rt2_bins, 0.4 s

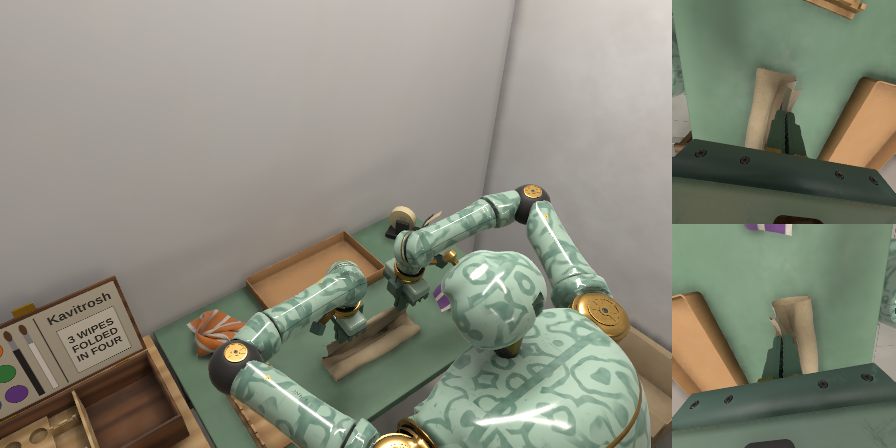R 493 -104 94, 16 0 -99, -99 0 -16, 2. L 500 70 93, 15 -1 -99, 99 0 15, 2. Base. Camera -163 510 1087, 64 -43 -64, -58 -81 -4

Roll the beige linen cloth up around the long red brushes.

0 103 128 122 128 113 128 255 104 128 122 129 113 128 255 128 128 128
